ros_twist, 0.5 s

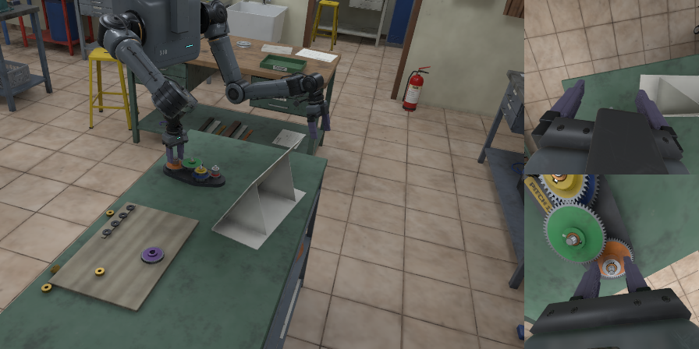R 151 -84 69, 0 0 -100, -9 -100 0, 43. L 609 310 226, 34 0 -94, 0 -100 0, 94. Base. Camera 1355 -1163 1031, -48 69 -54, 79 61 8

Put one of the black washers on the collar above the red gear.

right_twist: {linear: {x: 0.037, y: -0.056, z: 0.088}, angular: {x: 0.00, y: 0.00, z: -0.13}}
right_gripper: {position: 0.043}
left_twist: {linear: {x: 0.000, y: 0.000, z: 0.000}, angular: {x: 0.00, y: 0.00, z: 0.00}}
left_gripper: {position: 0.094}
cmd_vel: {linear: {x: 0.000, y: 0.000}, angular: {z: 0.000}}
